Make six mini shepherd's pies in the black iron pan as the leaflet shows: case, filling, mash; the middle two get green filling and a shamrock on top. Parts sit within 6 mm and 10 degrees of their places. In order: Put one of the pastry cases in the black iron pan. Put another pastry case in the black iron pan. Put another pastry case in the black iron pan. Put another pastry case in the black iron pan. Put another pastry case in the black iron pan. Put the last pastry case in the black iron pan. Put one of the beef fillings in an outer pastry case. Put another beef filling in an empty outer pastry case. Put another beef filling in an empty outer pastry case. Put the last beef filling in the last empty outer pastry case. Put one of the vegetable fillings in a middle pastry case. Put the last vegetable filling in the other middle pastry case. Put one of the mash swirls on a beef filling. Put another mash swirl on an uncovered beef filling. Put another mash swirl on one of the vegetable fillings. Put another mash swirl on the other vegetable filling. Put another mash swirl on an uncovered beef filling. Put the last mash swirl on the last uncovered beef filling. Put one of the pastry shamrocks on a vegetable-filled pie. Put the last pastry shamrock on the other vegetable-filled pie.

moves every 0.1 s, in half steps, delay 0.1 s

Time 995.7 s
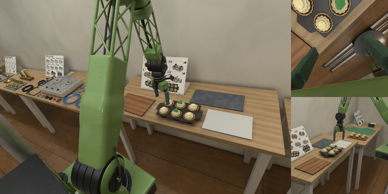C535 R497656454500600500552500415104e481484419

hold
hold
hold
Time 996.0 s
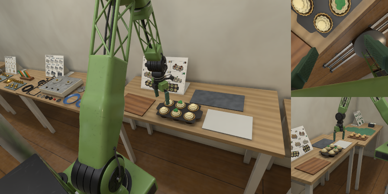C535 R497656454500600500552500415104e481484419

done
